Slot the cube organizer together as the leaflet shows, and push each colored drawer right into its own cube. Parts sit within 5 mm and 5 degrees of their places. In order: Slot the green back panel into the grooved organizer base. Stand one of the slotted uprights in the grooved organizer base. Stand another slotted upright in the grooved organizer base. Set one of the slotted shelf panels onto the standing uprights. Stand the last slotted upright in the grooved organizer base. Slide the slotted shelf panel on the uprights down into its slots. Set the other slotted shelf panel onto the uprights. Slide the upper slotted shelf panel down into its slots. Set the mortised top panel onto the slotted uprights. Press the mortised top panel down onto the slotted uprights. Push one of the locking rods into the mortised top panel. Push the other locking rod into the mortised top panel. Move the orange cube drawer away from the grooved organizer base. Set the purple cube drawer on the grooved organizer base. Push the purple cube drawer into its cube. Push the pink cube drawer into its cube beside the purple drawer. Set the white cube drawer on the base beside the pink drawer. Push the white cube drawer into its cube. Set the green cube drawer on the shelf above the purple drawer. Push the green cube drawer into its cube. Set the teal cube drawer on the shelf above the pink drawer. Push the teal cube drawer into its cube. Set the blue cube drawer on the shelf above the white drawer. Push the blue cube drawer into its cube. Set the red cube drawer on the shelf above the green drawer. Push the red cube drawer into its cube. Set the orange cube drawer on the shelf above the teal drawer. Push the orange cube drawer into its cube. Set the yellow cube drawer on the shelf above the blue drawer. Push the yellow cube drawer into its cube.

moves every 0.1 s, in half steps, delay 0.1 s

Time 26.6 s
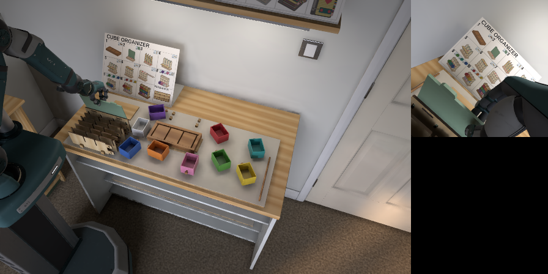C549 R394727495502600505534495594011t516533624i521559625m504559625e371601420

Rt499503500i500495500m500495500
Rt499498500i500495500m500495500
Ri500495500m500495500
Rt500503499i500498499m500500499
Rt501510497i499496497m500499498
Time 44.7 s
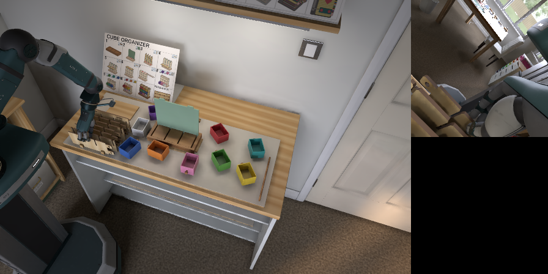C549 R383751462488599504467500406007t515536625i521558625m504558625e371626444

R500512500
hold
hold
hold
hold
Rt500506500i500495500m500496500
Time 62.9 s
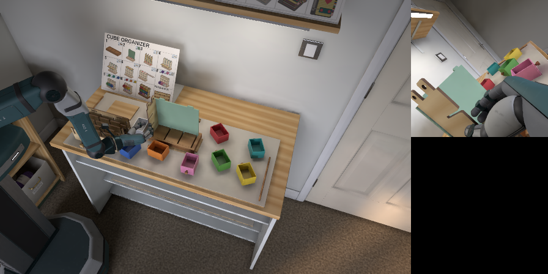C549 R442743473536513592592514462015t516532625i521561625m505562625e386648429

R430488499496502568500
R424486507492506575500
R420486511490510578500
R420486511485512577500
R420486511480516575500
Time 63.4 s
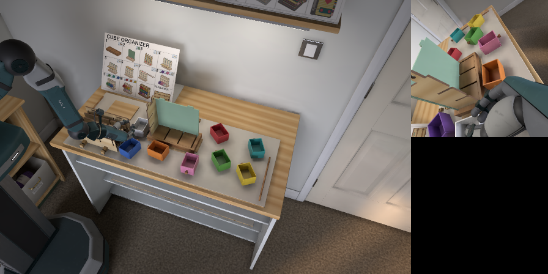C549 R425741474528535589567560456015t516532625i521561625m505562625e375624428

R419486513475518572500
R421488514470520568500
R422494515464522563500
R422500515459522559500
R421504517453522554500
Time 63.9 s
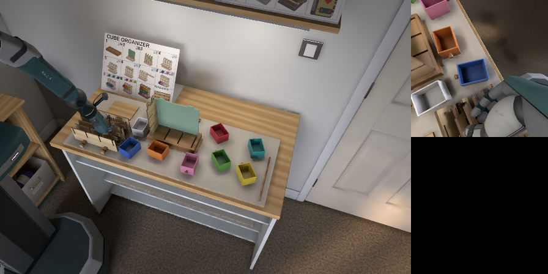C549 R402740476510571570508569428015t516532625i521561625m505562625e358608428

R421508520446524550500
R422510518441522543500
R425512518439520536500
R425512518434518530500
R424514520432516523500
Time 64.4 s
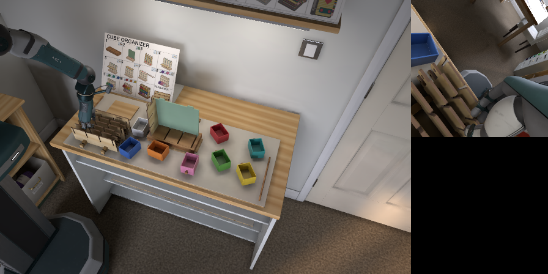C549 R383743479491595531474528407015t516532625i521561625m505562625e356617440

R428514518432512516500
R457510510455506508500
R484504501
R500500497
hold
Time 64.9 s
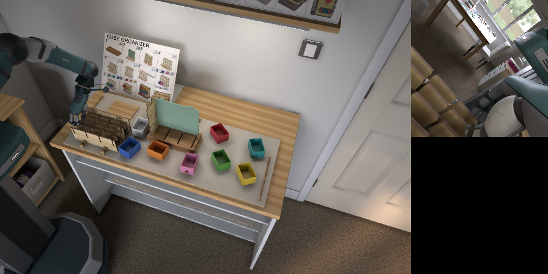C549 R371745481483598494466488406015t516532625i521561625m505562625e354636455

B501500500
B510500500
B524500500
B537500499
B540500499
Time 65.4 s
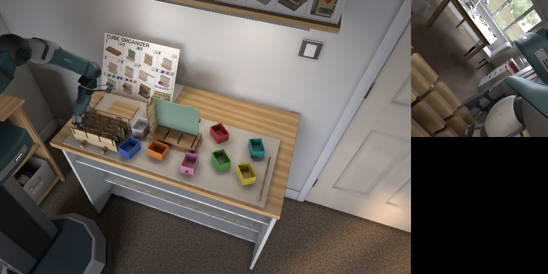C549 R379745478483598494467489406015t516532625i521561625m505562625e362636452

B533500499
B518500499
hold
hold
hold
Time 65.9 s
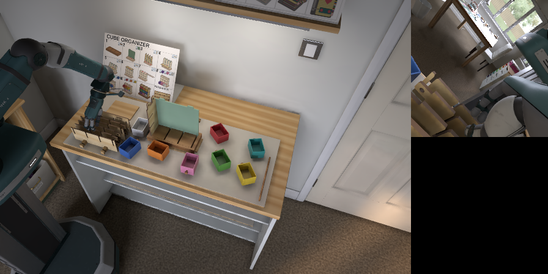C549 R388745474482598494466489407015t516532625i521561625m505562625e371636449

hold
Rt500504499i500497500m499497500
Rt500505498i500498499m499500500
Rt500512497i500494498m500498499
R501500498t500502500i500498500m501500500
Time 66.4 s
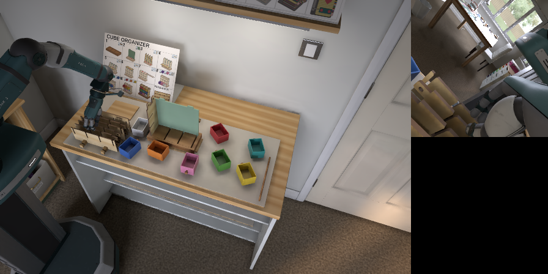C549 R388745474482598494466489407007t516537623i521558624m504561625e371636449

Rt500506498i500495499m500497499
Rt501510496i499492497m500495499
Rt500498500i500501500m500501500
Rt500501500i500499500m500501500
Rt500492503i501505502m500503502
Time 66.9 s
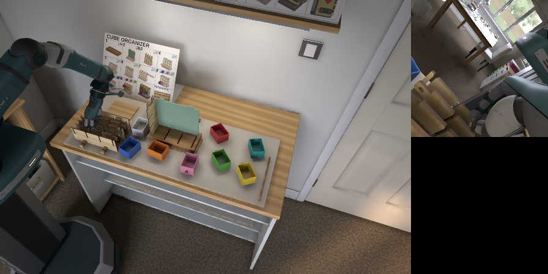C549 R388746474482598494466489407001t515541622i521555624m504559624e371636449

Rt500499501i500501501m500499501
Rt501505499i500497499m500497500
Rt500498501i500501500m500498500
hold
Ri500503501
hold
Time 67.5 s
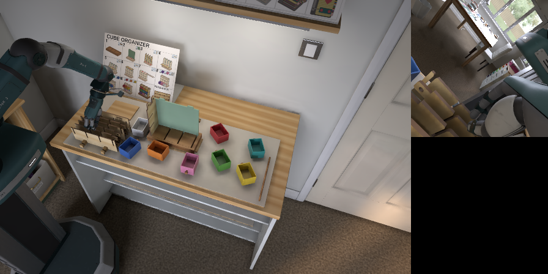C549 R388746474482598494466489407005t515538624i521557625m504558625e371636449

hold
Rt500499500
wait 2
R500510500499500502500
R500520500
R500524500
R500518500500500500500
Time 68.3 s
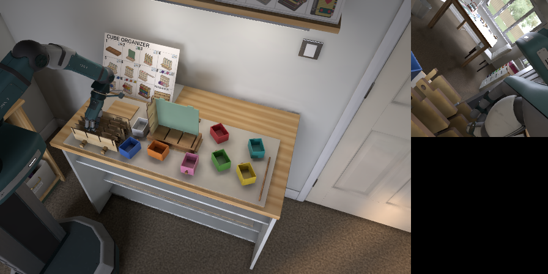C549 R388749474482598494467488407007t515536624i521558625m504558625e372639450

R498516499
R500514500
R500508500
hold
hold
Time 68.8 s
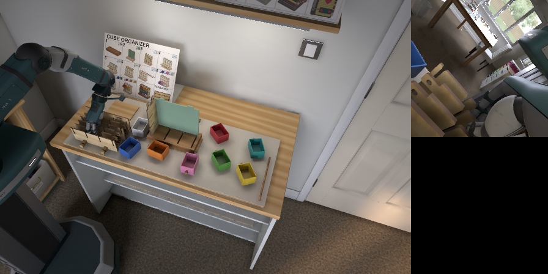C549 R388752474482598493467488407007t515536624i521558625m504557625e372641451

Rt500505500i500495500m500495500
hold
Rt500505500i500495500m500495500
Rt500503499i500499499m500499499
Rt501508497i500496498m500498498
Rt501512495i499494497m500497497
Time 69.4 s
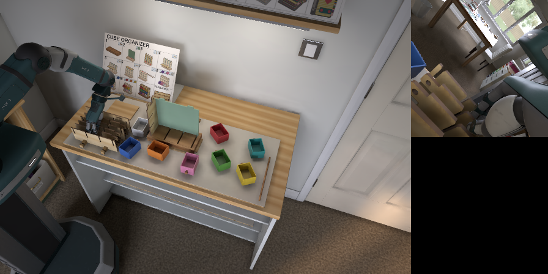C549 R388751474482598494467488407002t515538625i521555626m504555626e372641451

Rt501513495i499492497m500495498
Rt501512496
hold
R500500500
hold
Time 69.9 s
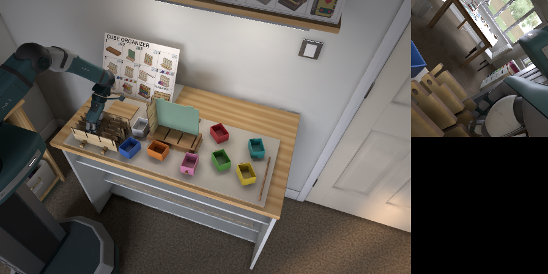C549 R388752474482598494467488407000t515539624i521554625m504555625e372641451

hold
R498490499
R498480499
R500466500501500498500
R500452500
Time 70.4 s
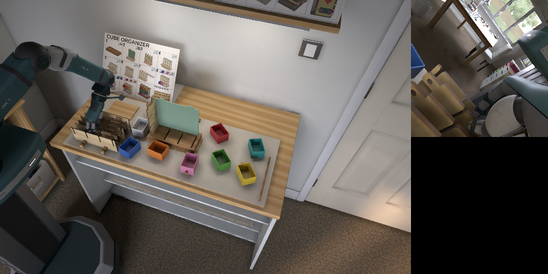C549 R388750474482598494467488407000t515539624i521554625m504555626e372639450

R500432500
R500416500
R500408500
R498414499
R498446499
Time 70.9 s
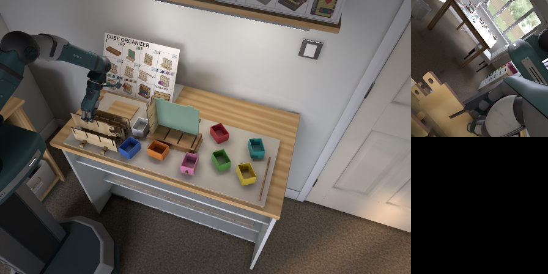C549 R388731475483598495466489406000t515539624i521554625m504554626e369627445

R500480500
hold
hold
hold
hold
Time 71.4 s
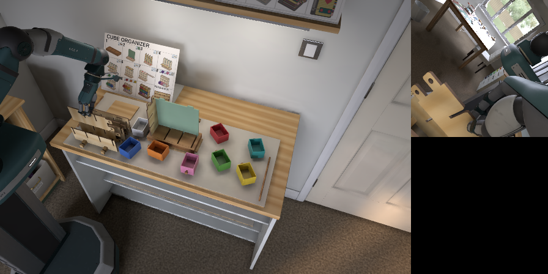C549 R388725475482598494466488407000t515539624i521554625m504554625e368623443

hold
B494500500
B480500500
B466500500
B459500501
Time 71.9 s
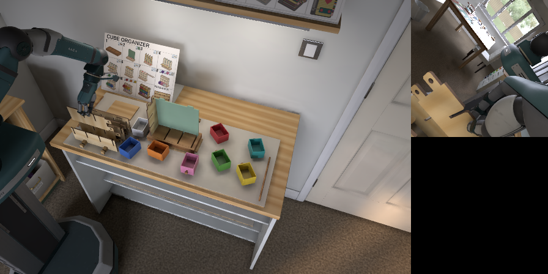C549 R385725475482598494466488407000t515539624i521554625m504554625e365623444

B463500501
B477500501
hold
hold
hold
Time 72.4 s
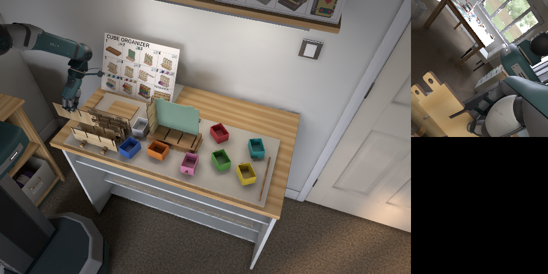C549 R370725481482598494467488406000t515539624i521554625m504554625e351623449

hold
hold
hold
hold
R532490482528498496500
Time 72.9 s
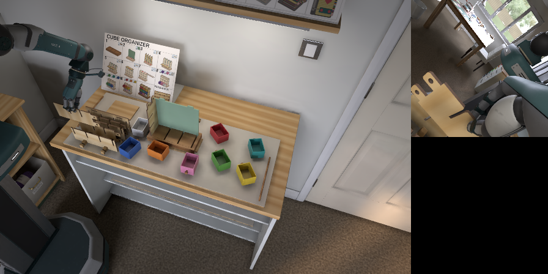C549 R371725481482598494467488406000t515539624i521554625m504554625e351623449

R564478463555492492500
R579472450565488487500
R575474452562486479500
R572476460558484471500
R572476462554480466500
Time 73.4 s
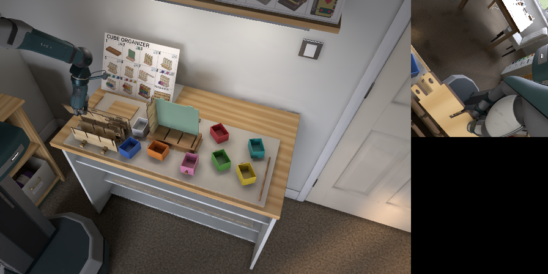C549 R388720472492592539477536410000t515539624i521554625m504554625e350602425

R572476460548478461500
R573476461543478455500
R575478462536478450500
R576478460532478446500
R579480457525480441500
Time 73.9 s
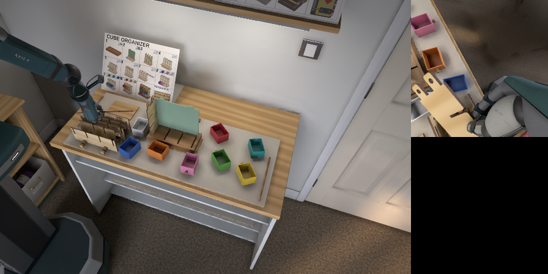C549 R408713464512569571516570430000t515539624i521554625m504554625e345593408

R579480457521480438500t500512496i500493498
R580478459514482433500
R579480460507484432500
R581484461503486431500
R577490469499490433500
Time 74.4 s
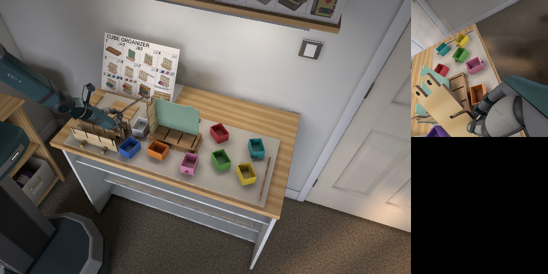C549 R429706454532546583565553446000t515539624i521554626m504554625e352595405

R574510486498492440500
R571534507499494449500
R565558527501494460500
R561574539502494468500
R557582547504494472500
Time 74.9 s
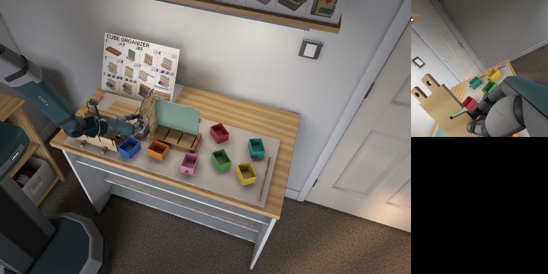C549 R446711454543531585585519450000t515539624i521554626m504554625e370609411

R558586550504494472500
R559586551504494472500
R554580547504496475500
R534552529504498485500
hold
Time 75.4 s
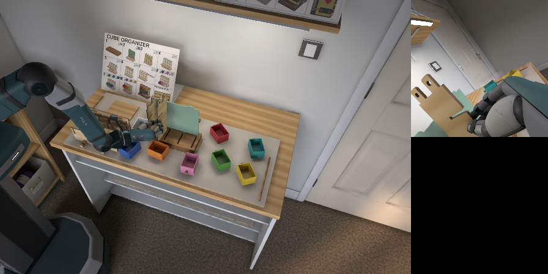C549 R462732468544518588590497455000t515539624i521554626m504554625e389644422

R500504500
hold
hold
hold
B504500500
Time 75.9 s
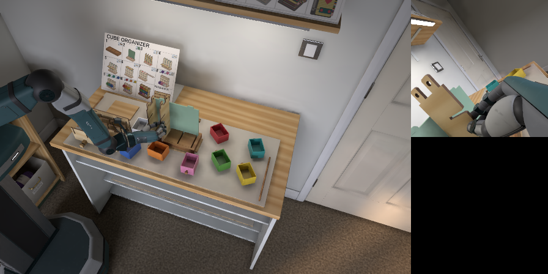C549 R463734468544517588589497455000t515539624i521554626m504554625e389644422

B513500500
R501502498500500500500 B521500500
R504502498 B519500500
hold
hold
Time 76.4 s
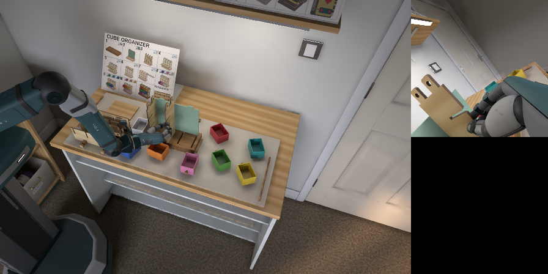C549 R469734466544517588589497455000t515539624i521554626m504554625e395644420

hold
hold
hold
hold
hold
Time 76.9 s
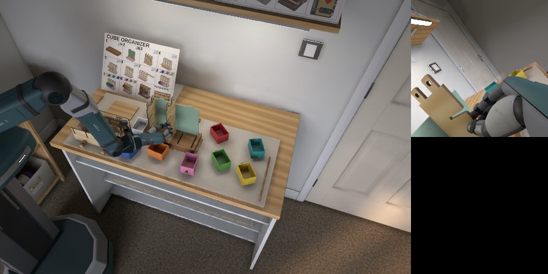C549 R469734466544517588590497456000t515539624i521554626m504554625e396644420

hold
hold
R488504509504498498500
R477506517508496499500
R472508519511496499500
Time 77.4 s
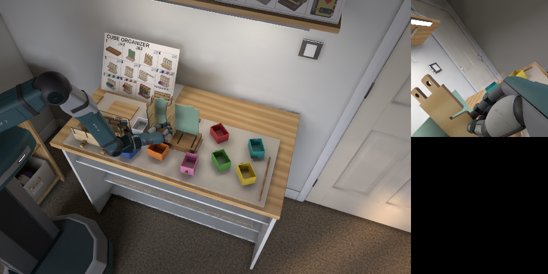C549 R468734466544516588590497456000t515539624i521554626m504554625e396645421

R474508520510496497500
R483506512506496499500
R494502505
hold
hold
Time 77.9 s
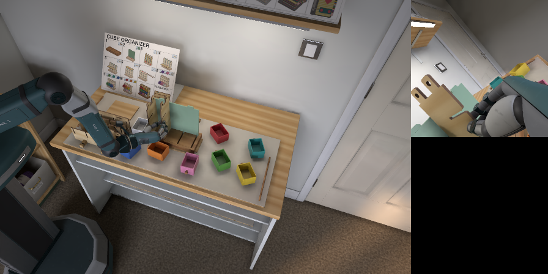C549 R463735470541510590591499459000t515539624i521554626m504554625e395648424

hold
R500502503
R502504504
R502506507
R501506506
